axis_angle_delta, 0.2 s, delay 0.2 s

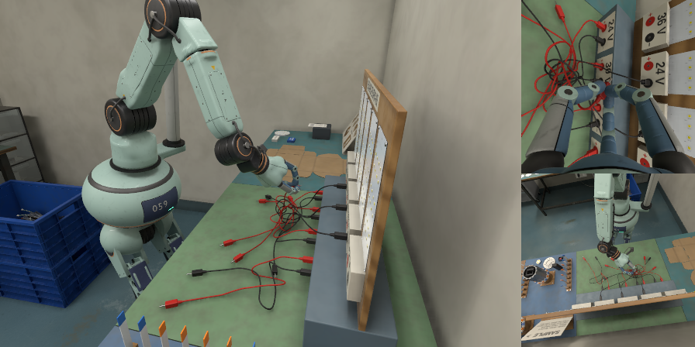R 487 174 166, 30 74 -60, 92 -4 40, 3, tips 0 -13 146, 2 1 142, -10 7 147. Base. Camera 860 -543 556, -52 75 -40, 82 57 -1

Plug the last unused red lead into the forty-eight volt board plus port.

position: 4.7 -0.4 1.0; rotation: 0.14 -0.08 -0.99 17.0; thumb: -0.1 2.0 -1.2; index: -0.6 -0.4 -0.4; middle: 2.0 -2.2 -1.9
